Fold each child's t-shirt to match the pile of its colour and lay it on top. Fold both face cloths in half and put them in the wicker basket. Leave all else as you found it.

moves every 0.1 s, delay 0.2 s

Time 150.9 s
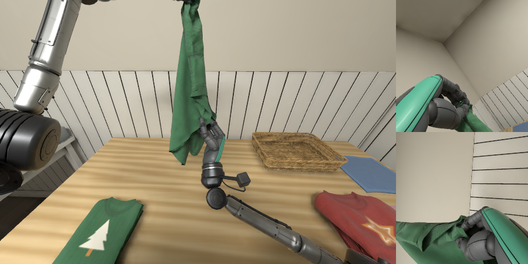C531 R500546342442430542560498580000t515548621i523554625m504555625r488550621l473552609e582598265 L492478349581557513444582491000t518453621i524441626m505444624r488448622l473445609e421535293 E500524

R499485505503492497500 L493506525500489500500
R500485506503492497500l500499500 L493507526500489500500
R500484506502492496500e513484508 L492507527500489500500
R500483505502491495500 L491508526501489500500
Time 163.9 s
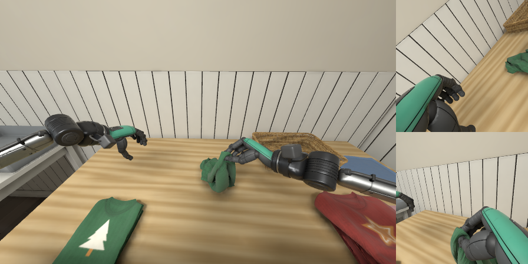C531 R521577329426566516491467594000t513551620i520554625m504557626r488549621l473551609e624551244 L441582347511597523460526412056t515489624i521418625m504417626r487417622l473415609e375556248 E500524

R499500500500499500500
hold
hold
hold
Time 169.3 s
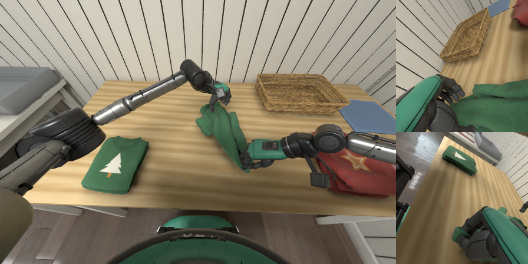C552 R543611293496600492407500537000t513551620i520554625m504557626r488549621l473551609e626539235 L524599356509599506421511440056t515489624i521418625m504417626r487417622l473415609e430563292 E500546

L507501500500502500500
hold
L500499500
hold
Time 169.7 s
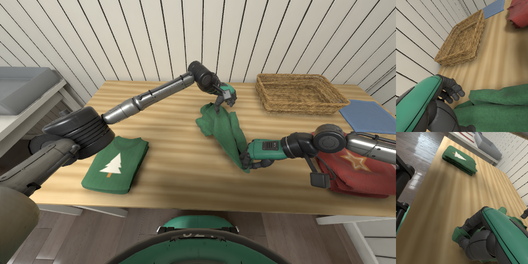C552 R543611293496600492407500537000t513551620i520554625m504557626r488549621l473551609e626539235 L527600356508599506419510442056t515489624i521418625m504417626r487417622l473415609e433563293 E500546

hold
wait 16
L507501499501503501500t500498500i500502500m500502500r500502500l500501500
L516502499503506503500t501494499i500503500r500505500l500505500
L523503500504508504500t500498500i500502500m500502500r500502500l500501500
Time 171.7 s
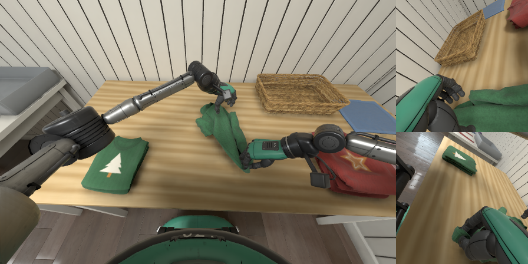C552 R543611293496600492407500537000t513551620i520554625m504557626r488549621l473551609e626539235 L529600356508599506418510444056t515489624i521418625m504418626r487417622l473415609e434563293 E500546

L527503500505508503500t500495500i500503500m500502499r500505500l500505500
L530503499505507503500t501485499i500508500m501505499
L531504499505507503500t500496500i500504500m500505500r500505500e530492502
L530504499504508503500t500499500i500504500m500504500r500504500l500503500e529488502
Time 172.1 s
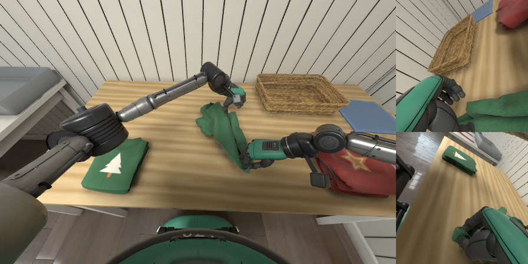C552 R543611293496600492407500537000t513551620i520554625m504557626r488549621l473551609e626539235 L540601356504599512412509454044t515481624i521423625m504421625r487422622l473421610e445561294 E500546

L528505500504508503500t499501500i500503500m500504500r500505500l500503500e528486501
L523506500505507503500t500501500i500501500m500502500l500504500e524487500
L517506500505506503500t501492499i500503500m500502500l500504500e518489499
L511509499503504502500t500500501i500501500l500501500e513492499
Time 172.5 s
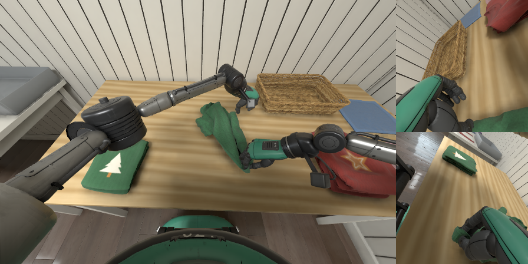C552 R543611293496600492407500537000t513551620i520554625m504557626r488549621l473551609e626539235 L551604356501598518407507465037t515478624i521428625m504426625r487428622l473424609e457555295 E500546

L508513499t500498500i500502500r500501500l500502500e510496498
L506517501t500491498i500506499m500504499e510502496
L505521500t500499500i500502500m500503500r500501500
L504522500t500497500m500501500
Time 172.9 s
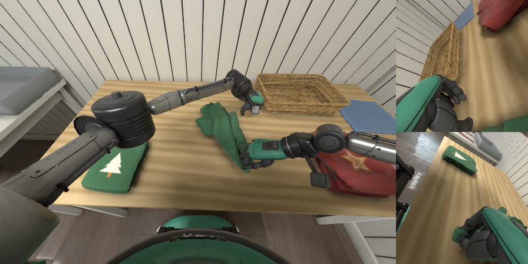C552 R543611293496600492407500537000t513551620i520554625m504557626r488549621l473551609e626539235 L556609356499598521405506469030t515474624i521430625m504428625r487429622l473427609e463554294 E500546

L504520499t500504501m500500501r500501500l500501500
L503515499t500500501
L501510500t500505500i500498500r500499500l500499500
L498505500t500504500
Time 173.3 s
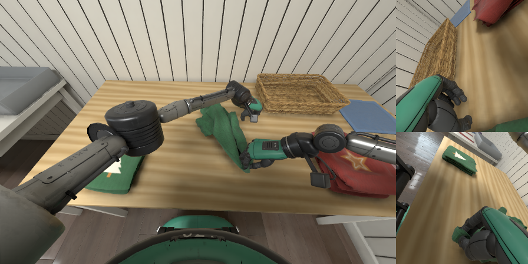C552 R543611293496600492407500537000t513551620i520554625m504557626r488549621l473551609e626539235 L557618356500598520405506469028t515473624i521431625m504429625r487430622l473428610e467557291 E500546

L497501500t500504500i500498500m500499500r500498500l499498500
L494500500t500503500i500497500m500497500r500497500l499497500
L490500499t500503500r500497500
L487500500t500504500i500497500m500497500r500497500l500497500
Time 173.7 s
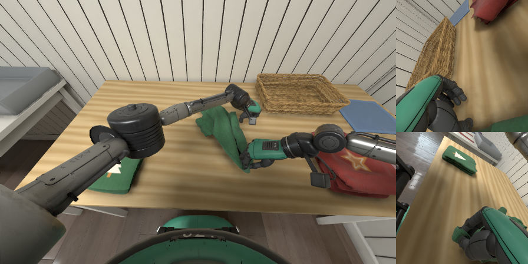C552 R543611293496600492407499537000t513551620i520554625m504557626r488549621l473551609e626539235 L556619356500598521405506469034t515478624i521428625m504429625r487428622l472426610e466558291 E500546

L486499500m500498500r500498500
L485499500t500504500i500497500m500496500r500497500l500496500
L484500500t500502500m500497500l500497500
L484500499t500504500i500496500m500496500r500496500l500496500
